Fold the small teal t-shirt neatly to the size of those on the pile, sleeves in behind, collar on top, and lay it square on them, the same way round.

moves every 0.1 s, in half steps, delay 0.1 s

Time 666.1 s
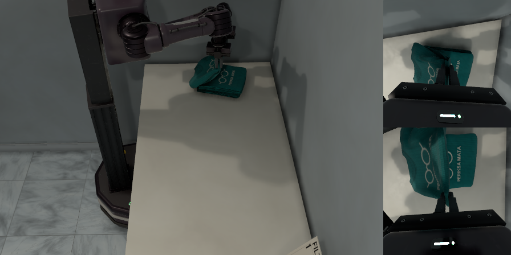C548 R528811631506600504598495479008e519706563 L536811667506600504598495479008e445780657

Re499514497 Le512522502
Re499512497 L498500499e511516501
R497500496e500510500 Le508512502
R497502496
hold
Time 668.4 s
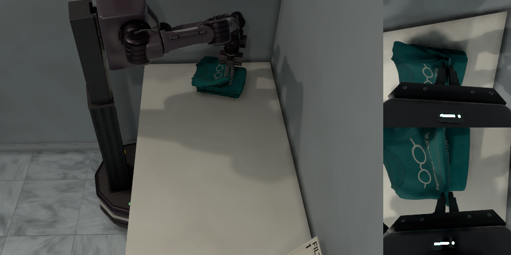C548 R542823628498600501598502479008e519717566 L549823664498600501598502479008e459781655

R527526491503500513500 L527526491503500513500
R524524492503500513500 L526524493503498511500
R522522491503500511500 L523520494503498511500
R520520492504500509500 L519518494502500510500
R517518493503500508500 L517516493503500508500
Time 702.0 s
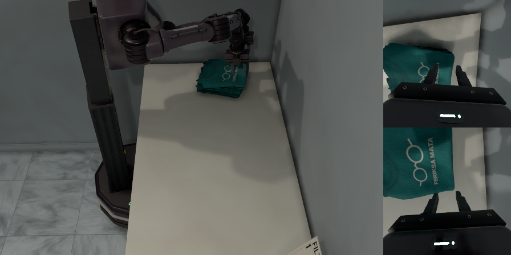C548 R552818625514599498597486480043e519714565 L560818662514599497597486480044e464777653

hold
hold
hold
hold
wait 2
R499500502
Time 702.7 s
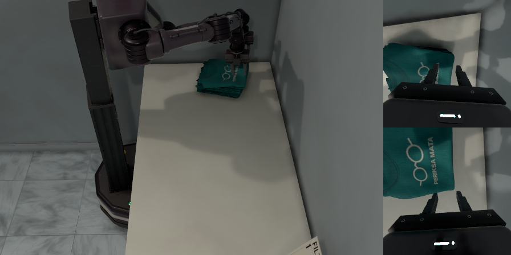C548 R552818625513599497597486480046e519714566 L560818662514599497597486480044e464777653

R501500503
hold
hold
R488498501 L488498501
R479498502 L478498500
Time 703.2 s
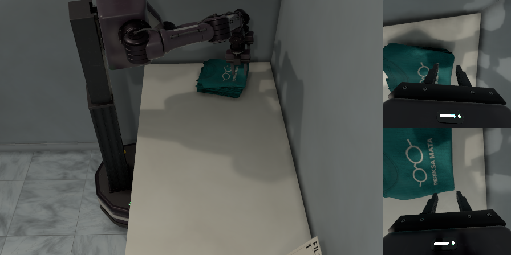C548 R552818626513599497597486480046e519714566 L560818663514599497597486480044e463778653

R473498504501500498500 L470498501502500501500
R469498504503500499500 L470498502
R465500507 L465500502
R462500508502500501500 L461500502
R457500509502500501500 L457500505
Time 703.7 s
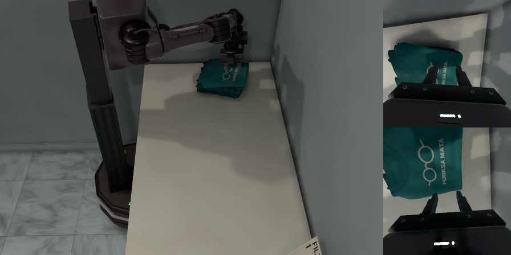C548 R545818628514599499597486480046e519714565 L552818663513599498597486480044e458781653

R456500511504500500497 L454502506e474514511
R453502512 L451502504501500503500e473514513
R452504511502500501497 L449502503e466514509
R449502512504500502500 L449502503
R448502514504500500500 L448504505
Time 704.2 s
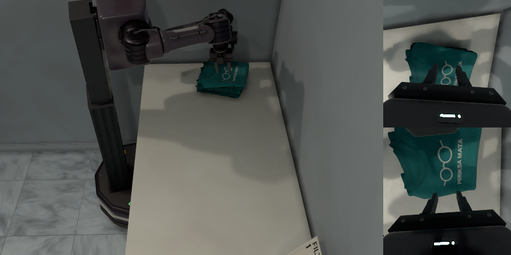C548 R531819631513599502597488479043e519715565 L538819665513599498597487480044e445787656

R448506514 L445506506502500501500
R448508514502500501500 L445506506
R450510515 L447510507501500503500
R452510516502500501500e493506519 L450512506
R453512512 L454512506
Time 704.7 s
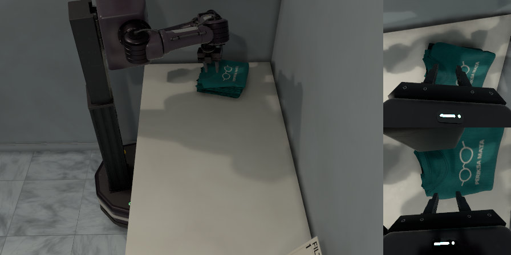C548 R517821636513599504597488479043e518718569 L523821667511599499597489479044e431790657

R459514510502500501500 L456514507502500501500
R462516508 L461516505
R468516506502500501500 L469516504
R473518504 L474516502
R479518502 L477518502
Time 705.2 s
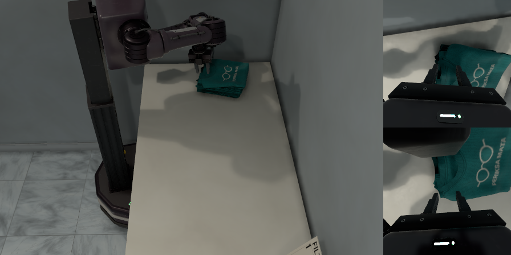C548 R507826638512599505597489478043e516722573 L514826668511599499597489479044e421791656

R483518502 L481518502
R486516502 L486516502
R492508498
L496502498
hold
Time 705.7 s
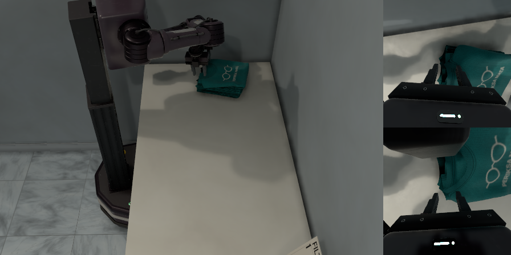C548 R505830639512599505597489479043e515724574 L511829669511599499597489479044e418791654

hold
R498502499 L501500498
R501506498 L502504496
R501512498497500501500 L505510496
R502514496 L506514496
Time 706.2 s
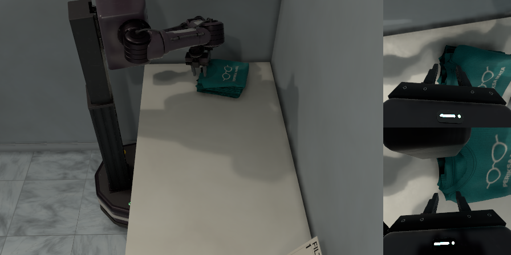C548 R505831639512599504597489479043e514726575 L512831669511599499597489479044e419791653

R501516498 L504518497
R501518498 L501518498
R499518497 L499518497
R499516497 L499516497
R499512497 L499512497
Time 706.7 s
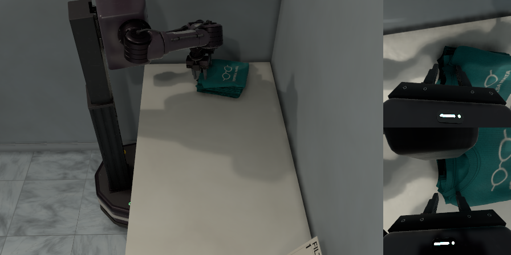C548 R505836639511599503597489479043e513729576 L512836669511599499597489479044e419791651

R499508497 L498508499
hold
R499502497
hold
hold
R499502497498500499494 L499502497500500500493
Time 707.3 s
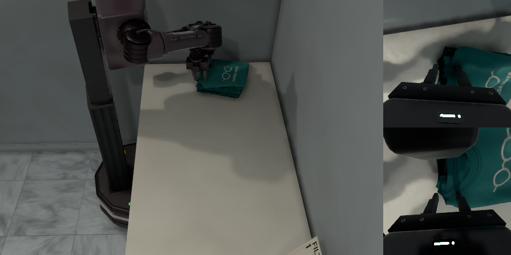C548 R506837639512599503597489479043e513729576 L512837669511599499597489479044e419791651

R499502497498500499489 L499504497500500500488
R499502497499500497500 L501504498499500497500
R502502496500500496484 L502504496499500497487
R505502496500500496500 L499504497499500497500
R499502497499500497494 L498504499499500497495
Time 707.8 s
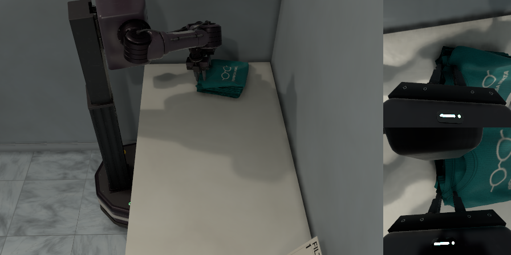C548 R507838639515599502597486479028e513729577 L514837668514599499597486479027e419791649

R499502497499500497500 L499504497499500497500
R499504497499500497494 L499504497499500497494
R501504498499500497500 L502504496499500497500
R502502496499500497493 L502504496499500497493
R502502496500500496500 L504504497499500497500
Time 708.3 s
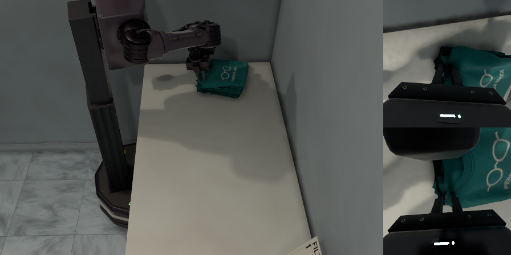C548 R507837639519598502596482479014e512729578 L514837668518598498596482479015e418791646

R504504497500500496493 L504504497500500496493
R505504496497500496493e497512501 L504504497500500496493
R503504495497500496500e498516499 L503506499499500497500
R505504496e499514497 L503506499499500497500
Re500514496 L504504497
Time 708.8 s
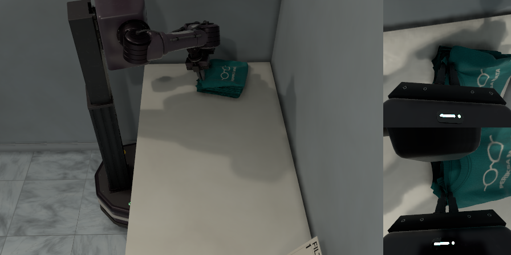C548 R508837639523597501595478479007e512730578 L515837668522598497595478480008e418791643

R505504494498502499500 L504504497
hold
hold
R503506495500500500500
hold
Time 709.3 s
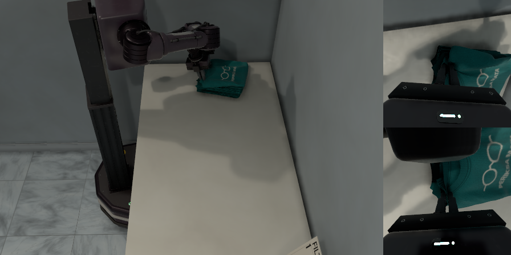C548 R509837639523597501595478479006e512732578 L516837668522597497595478480008e418792643

hold
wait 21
R503498495499500497500 L503498499501500498500
R505490494 L503490499
R505482494499500497500 L505482498500500496500
R505474496500500496490 L506474496
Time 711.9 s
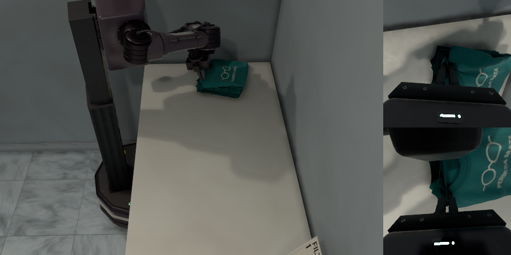C548 R509836638524597501595477479006e512731577 L516836668523597497595477479007e418792643

R507468495501502494500 L505468494498500495500
R509468496501502494500 L509466496498500495500
R512468495501500494500 L512468495500500496500
R514470494500500496500 L516470495500500496500
R516472495500500496500 L516472495500500496500
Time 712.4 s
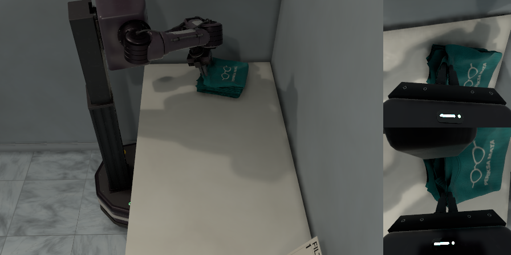C548 R512828637529596501594472478005e514727576 L519828667527596496594473480006e420792643

R514476494500500496500 L514476494500500496500
R512480495502500496500 L512480495499500497500
R511484497502500496500 L510484494499500497500
L506492496
R499498497 L501496498
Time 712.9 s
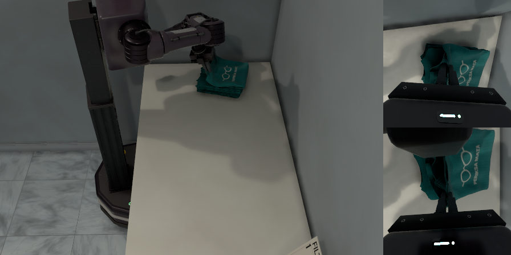C548 R516822637532595502593469478005e515723574 L523822666530595495593469480006e423792644

hold
hold
hold
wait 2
R507488495501500498500 L506490496499500497500
R517476493500502496500 L517478493498500495500
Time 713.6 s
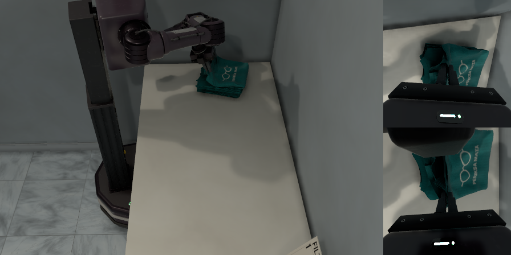C548 R517821636533595502592469478005e515722573 L524821666531595495593468480006e423792643

R526468493501502494500 L525466490498500495500
R531462491502500492500e505468489 L531460491499500493500
R537456490501500489500e503452495 L536458491500500491500
R540452487501502489500e502448492 L539454489498500490500
R543452486500502491500e503458486 L544450489497500492500e550490508
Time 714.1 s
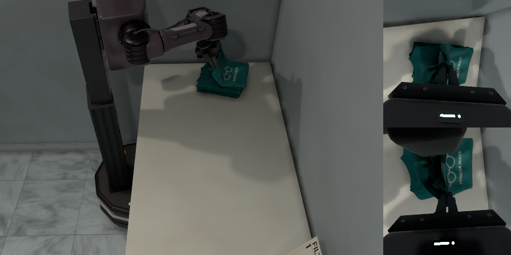C548 R527810634540592503589462476005e517712571 L534811664538592494590462480006e431790644

R545452487500502491500 L545450487497500492500e553490511
R547452488503502490500 L547452488500500491500
R545454487502500492500 L545454487499500493500
R540458487501500494500 L540458487498500495500
R536464491501500494500 L535464489498500495500
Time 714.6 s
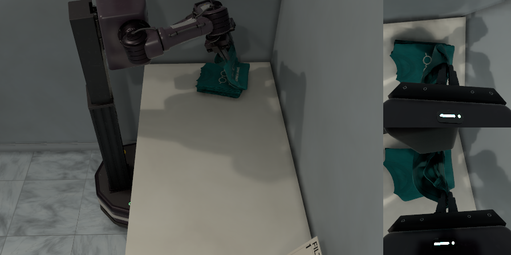C548 R538799632546589503587456475005e518705566 L545799662543590492588456481006e442788647

R529470492501500494500 L529472492500500496500
R522478493 L523476494500500496500
R512486495502502496500 L511486497
hold
hold
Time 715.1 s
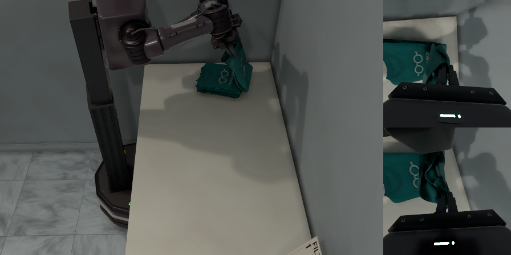C548 R545793630549587504585454474005e518702562 L552794660546588492586453481006e449786647

hold
R498500499 L498498499
hold
hold
hold
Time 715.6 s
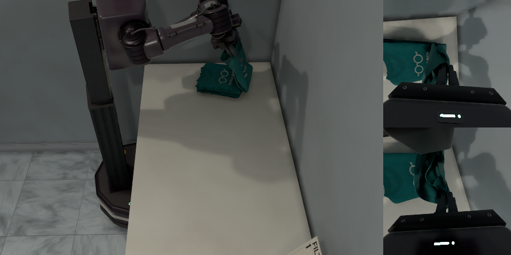C548 R545794630549587504585453474005e518702562 L552794660546588492586453481006e449786647

hold
hold
hold
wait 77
R506470496e495476497 L508470497498500499500
R519438494499500497500e488446494 L519438494497500496500
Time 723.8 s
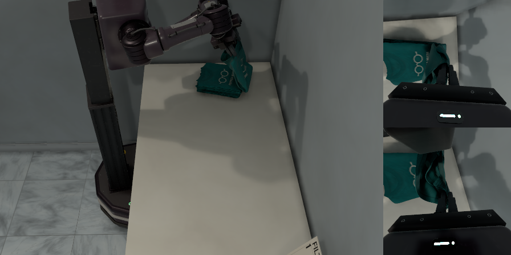C548 R545793630549587504585454474005e518702562 L552793660546588492586453481006e449786647

R534398491499500493500e480426485 L532398490496500494500
R542366488499502488500e469408482 L544368489496500491500
R543348486499504484500e454398490 L545348487494500486500
R537372490497504485500e455420495 L535372489494500486500
R521516495500500504500e502504501 L519514494498500504500
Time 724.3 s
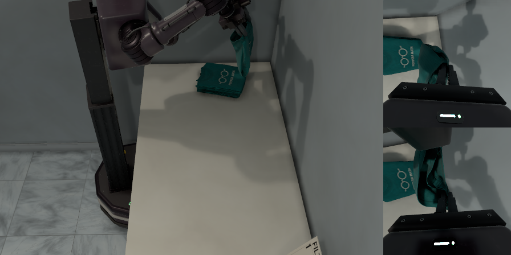C548 R556761628557582503579445473005e511679558 L563760658554583488582445484006e466776651

R505636498505496521500e540570500 L505636498502502521500
R505534498501498503500e512518499 L504536500500500504500
R503366499498504479500e462436499 L501366498496500478500
R486360497497504480500 L486358497498500479500
R479464496 L483464498
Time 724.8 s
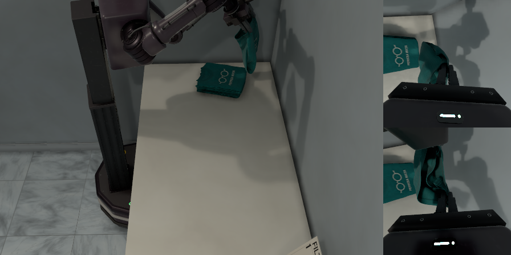C548 R558753628560580502578443473005e507673558 L565753658557581486580442484006e471771651

R498602499502498514500 L500604500503500515500
R511672501506496528500e552588504 L509674500506500528500
R512538499502498505500e509516500 L512538499501500507500
R501364498498502479500e461432498 L501362498495500479500
R479356496496504478500 L479356496496500478500
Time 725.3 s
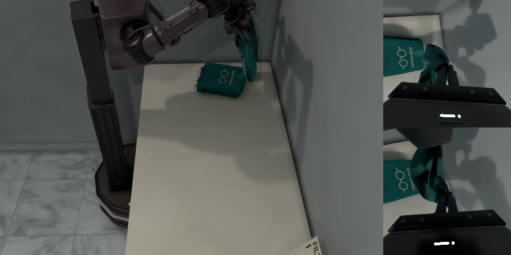C548 R560766628555584504581448474005e512682558 L567765658551585487583447484006e467775649

R478456495497502492500 L477458497
R498574499502498510500 L497574501503500511500
R512656502505496525500 L512656502505500525500
R513660500505496525500 L513660500505500525500
R504582497504498513500 L502582496504500513500
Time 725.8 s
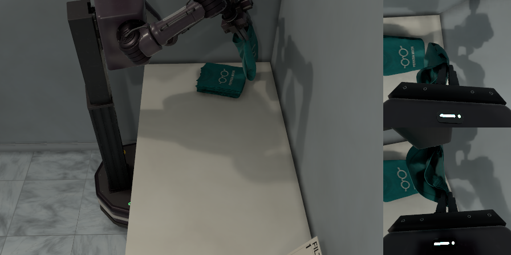C548 R558774628551586504584452474005e512682558 L565775658547587488586452483006e467775649

R488514496 L488512496
hold
hold
hold
hold
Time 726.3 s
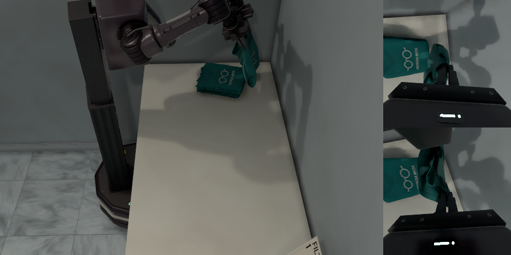C548 R557780628548587506585455474005e515688557 L564780657545589490587454482006e464777649

R503502499 L503502499
hold
R496496498 L496496498
hold
R498498499
